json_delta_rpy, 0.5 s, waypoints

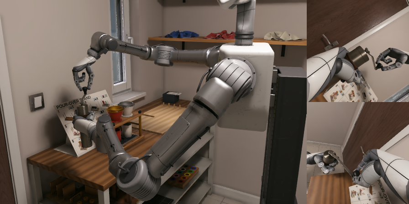R 753 -67 1258, -9 1 -100, 76 64 -6, 8, tips 16 34 134, 16 68 136, 7 47 76, -11 44 68. L 715 0 1163, 34 -92 17, -93 -36 -10, 0, tips 18 -41 122, 22 -46 100, 6 -33 92, -9 -28 80. Base. Camera 35 1105 1564, 30 -91 -27, -95 -31 -1

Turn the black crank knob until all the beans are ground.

{"right": {"position": {"x": -0.2, "y": 0.0, "z": 0.3}, "grip": 0.00, "thumb": {"thumb_x": 1.4, "thumb_y": 17.3, "thumb_z": -5.6}, "index": {"index_x": 2.9, "index_y": -18.5, "index_z": -6.0}, "middle": {"middle_x": 0.1, "middle_y": 0.1, "middle_z": -5.8}, "ring": {"ring_x": 0.0, "ring_y": 1.2, "ring_z": -6.1}}, "left": {"position": {"x": -0.1, "y": -0.2, "z": 0.2}, "rotation": {"roll": 0.2, "pitch": 0.2, "yaw": 0.0}, "thumb": {"thumb_x": 9.6, "thumb_y": -45.7, "thumb_z": -23.9}, "index": {"index_x": -0.6, "index_y": -2.0, "index_z": -43.0}, "middle": {"middle_x": -0.7, "middle_y": -10.5, "middle_z": -34.7}, "ring": {"ring_x": 1.4, "ring_y": -17.0, "ring_z": -29.6}}, "base": {"forward": 0.0, "left": 0.1, "turn_left": 0.0}}
